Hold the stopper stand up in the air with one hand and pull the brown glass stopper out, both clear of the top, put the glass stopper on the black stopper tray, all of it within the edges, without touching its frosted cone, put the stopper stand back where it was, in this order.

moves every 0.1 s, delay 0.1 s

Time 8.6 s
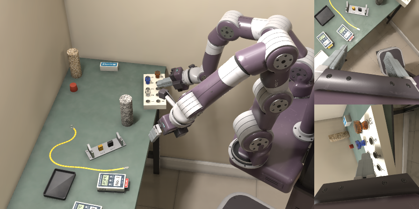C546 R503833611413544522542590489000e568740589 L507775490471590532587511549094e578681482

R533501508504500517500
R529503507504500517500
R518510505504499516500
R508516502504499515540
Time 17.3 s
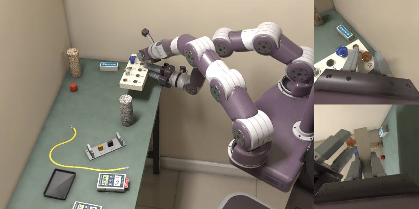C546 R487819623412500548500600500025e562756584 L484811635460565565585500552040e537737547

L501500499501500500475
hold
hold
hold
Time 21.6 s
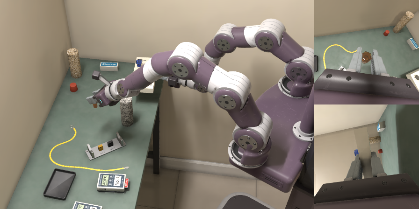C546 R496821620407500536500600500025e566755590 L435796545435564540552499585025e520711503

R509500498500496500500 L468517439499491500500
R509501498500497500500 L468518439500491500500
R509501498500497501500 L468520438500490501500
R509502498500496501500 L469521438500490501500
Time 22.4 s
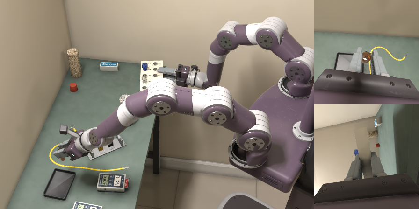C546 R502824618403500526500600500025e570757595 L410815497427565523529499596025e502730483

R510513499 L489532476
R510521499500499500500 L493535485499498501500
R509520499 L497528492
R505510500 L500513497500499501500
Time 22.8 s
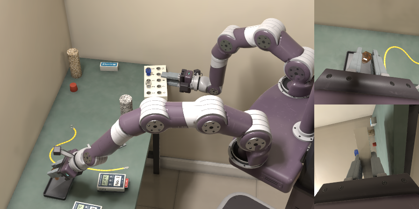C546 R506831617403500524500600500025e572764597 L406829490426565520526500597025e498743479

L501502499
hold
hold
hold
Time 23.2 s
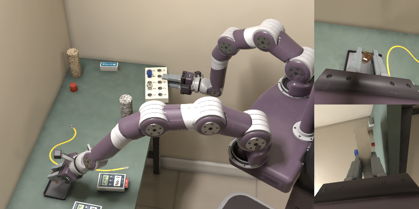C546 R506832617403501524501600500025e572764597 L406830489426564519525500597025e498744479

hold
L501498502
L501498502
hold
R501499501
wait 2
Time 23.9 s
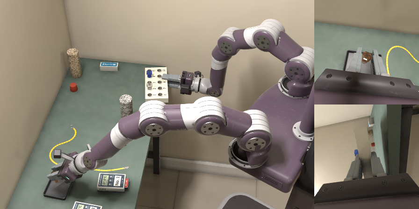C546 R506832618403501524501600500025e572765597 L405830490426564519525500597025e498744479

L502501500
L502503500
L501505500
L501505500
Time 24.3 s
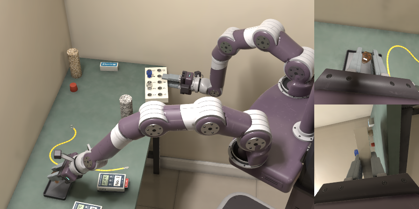C546 R506832618403501524501600500025e572765597 L405831490426564520526500597025e498745479

L502503501
L502502501
L502501500
L501502500
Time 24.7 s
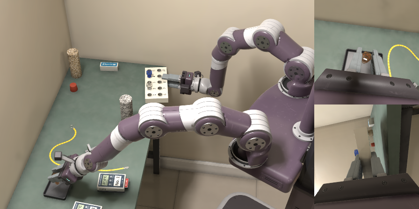C546 R506832618403501524501600500025e572765597 L405833490426564520525500597025e498747479

L501501500
L502501500
L502501500
L502501500
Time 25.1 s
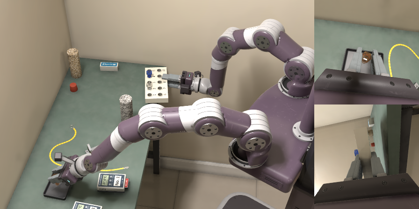C546 R506832618403501524501600500025e572765597 L405834490426564520525500597025e497748479

L501501500
L501501500
L502502500
L501499500
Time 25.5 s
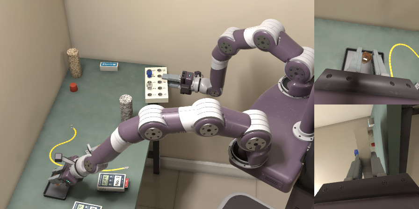C546 R506832618403500524500600500025e572765597 L405835490426564520526500597025e497749479

hold
hold
hold
hold
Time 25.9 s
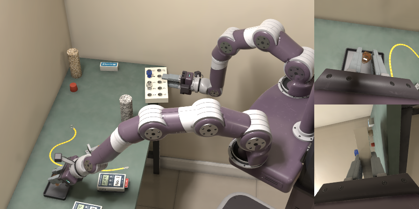C546 R506832618403501524501600500025e572765597 L405835490426564520525500597025e497749479

hold
L502499501500500500515
hold
hold
L502497500
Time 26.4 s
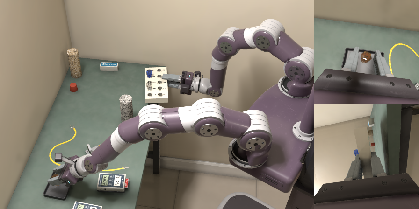C546 R506832618403501524501600500025e572765597 L405835490426564520525500597040e497749479

R502500500 L502495500
R502505500 L503490499
R502511500500500501500 L506482499
R501515500 L511472498
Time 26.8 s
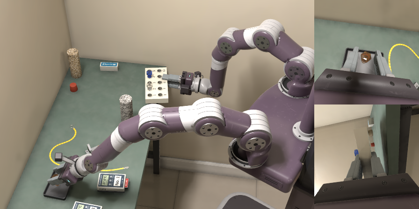C546 R506833617403500524500600500025e572766597 L406834490426564520525500597040e498747479

R502516500 L518465496
R502514500 L525462494
R503511499 L529465493
R502506500 L526473494
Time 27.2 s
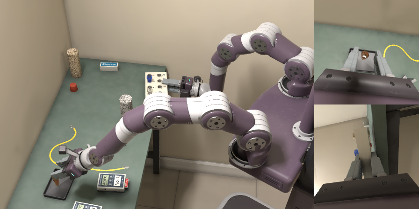C546 R506840618403500524500600500025e572774597 L414819487426564519525500597040e505729478

R501503500500500500521 L520483496
L511492498
hold
hold
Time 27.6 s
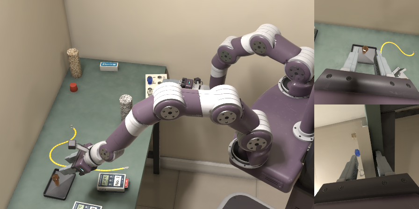C546 R506842618403500524500600500046e572775597 L421813486426564520525500597040e508723477

R504499499499500499500
R513499498498500494500
R521499496498500490500 L502498500
R525499495498499489500
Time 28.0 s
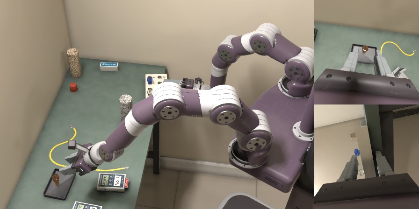C546 R509842617403506524506600498046e573770598 L420813486426564520526500597040e508723477

R522499495498498489500
R513499493498494489500
R505499492498490489460
R501499492499488489460
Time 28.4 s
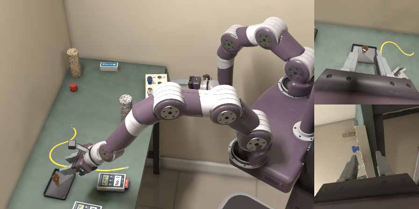C546 R516842614404520520520598496046e575762600 L421813486426564520526500597040e508723477

R501499493499488489465
R502499492499488489500
R501499493499490488500
R498499496499494487500
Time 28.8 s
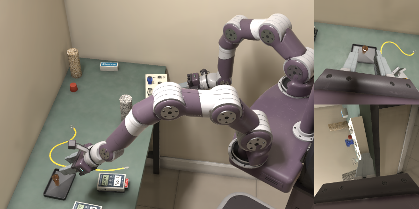C546 R516842610407537502537593500000e577751603 L420813486426564520526500597040e508723477

R491498499500497487500
R483498500500499492500
R476499501
R474499501
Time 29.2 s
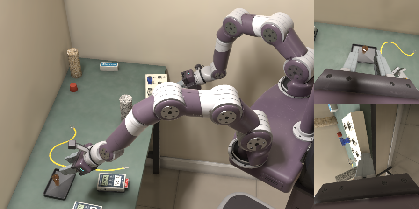C546 R512842610413550498550587501000e575746601 L421813486426564520525500597040e508723477

R474499501
R474498501
R474498501
R474498501
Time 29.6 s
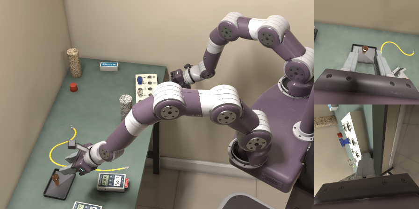C546 R499842610413550498550587501000e569749598 L420813486426564520525500597040e508723477

R474499501
R475499502
R475499501
R475498501
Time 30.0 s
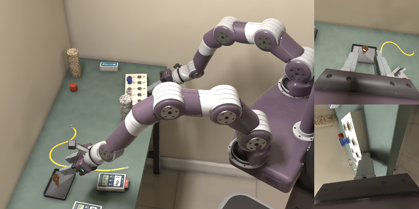C546 R489842611414550498550587501000e566752596 L420813486426564520525500597040e508723477

R474498501
R474498502
R478498501
R487499500
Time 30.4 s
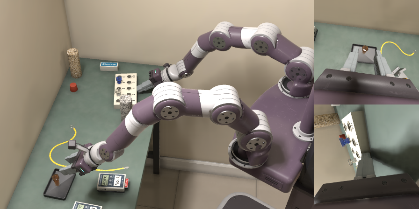C546 R477842611414550498550586501000e562757594 L420813486426564520525500597040e508723477

R499498500
R511496501
R520491501500501500500
R524482501500501497500
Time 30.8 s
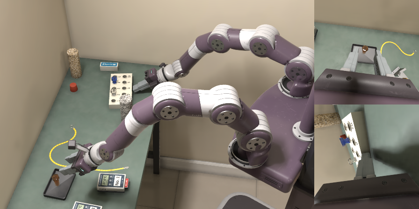C546 R476841612414550498550586501000e563755594 L420813486426564520526500597040e509723477

R525474501500500494540
R526469501500499493500
R524470501500499494500
R515482500500500496500
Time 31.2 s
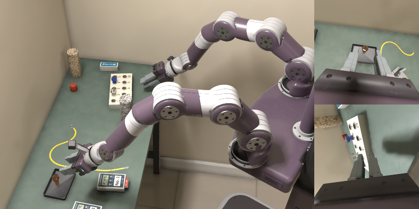C546 R487830612418557499557582501040e568738594 L420813486426564520526500597040e508723477

R506494500
hold
hold
hold
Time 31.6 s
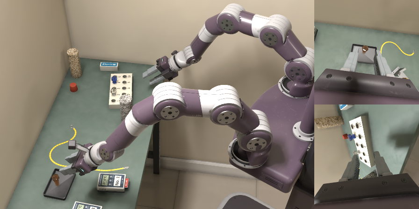C546 R489828612419559499559581501040e568736593 L420813486426564520526500597040e508723477

hold
hold
hold
hold
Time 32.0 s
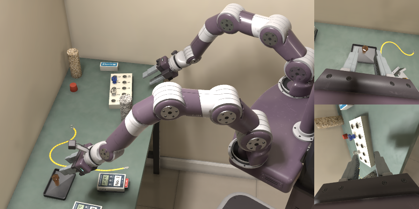C546 R489827612419559499559581501040e568736593 L421813486426564520525500597040e508723477

hold
R501499500
hold
hold
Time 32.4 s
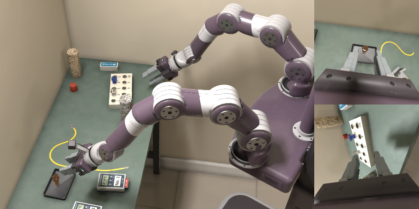C546 R489827612419559499559581501040e568736593 L420813486426564520525500597040e508723477

done
